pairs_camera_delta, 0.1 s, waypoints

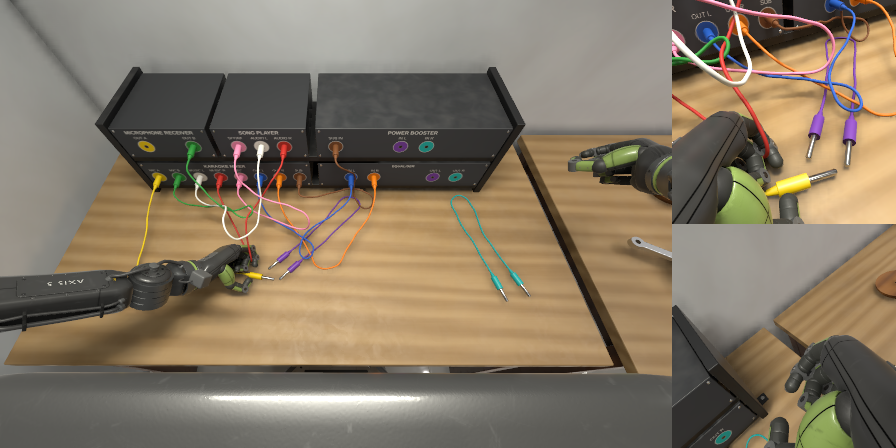R 430 -118 516, -51 -12 85, 81 -38 44, 14, tips 17 26 106, 17 67 108, 6 43 74, -10 40 66, -22 39 59. L -192 120 674, 52 52 67, -17 84 -51, 14, tips 17 -26 106, 17 -68 108, 6 -44 75, -10 -41 66, -21 -39 59. Base. Head 0 58. Camera 640, 0 -52 -85

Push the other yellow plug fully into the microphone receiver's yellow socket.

R: position x=-1 y=+0 z=-1 rotation rx=+0.2 ry=-0.4 rz=+0.0 grip=-1 thumb thumb_x=+0 thumb_y=+0 thumb_z=+0 index index_x=+0 index_y=+0 index_z=+0 middle middle_x=+0 middle_y=+0 middle_z=+0 ring ring_x=+0 ring_y=+0 ring_z=+0 little little_x=+0 little_y=+1 little_z=+0 | L: position x=+2 y=+6 z=+7 rotation rx=-0.1 ry=+0.3 rz=+0.9 grip=+1 thumb thumb_x=+1 thumb_y=+0 thumb_z=+0 index index_x=+0 index_y=+0 index_z=+0 middle middle_x=+1 middle_y=+0 middle_z=+0 ring ring_x=+0 ring_y=+0 ring_z=-1 little little_x=+0 little_y=+0 little_z=+0 | base forward=+0 left=+0 turn_left=-0.1 | head pan=+0.4 tilt=-0.6
